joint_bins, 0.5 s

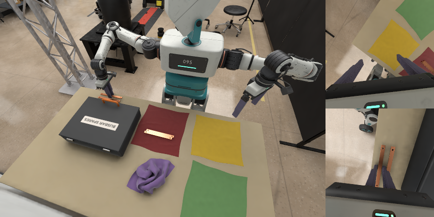R joints 75 116 -87 124 -90 78 -83, 228 -510 14, 0 0 -100, 100 0 0, 19. L joints 114 75 -79 125 117 -113 104, 306 317 217, 0 0 -100, 73 -68 0, 128. Torso joints 329. Base. Camera 822 54 780, -58 -17 -79, -26 97 -2

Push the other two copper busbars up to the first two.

129 128 137 128 133 136 128 112 128 128 128 128 128 128 128 255 128 128 128 128
